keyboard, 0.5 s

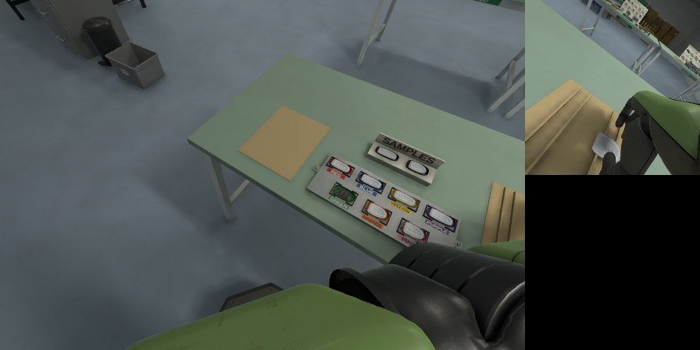R 775 583 224, -1 100 -3, 57 3 82, 26, tips 16 18 107, 16 76 108, 6 43 74, -10 40 66. Base. Camera 608, 0 84 54, 100 0 0

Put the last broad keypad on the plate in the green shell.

> f3
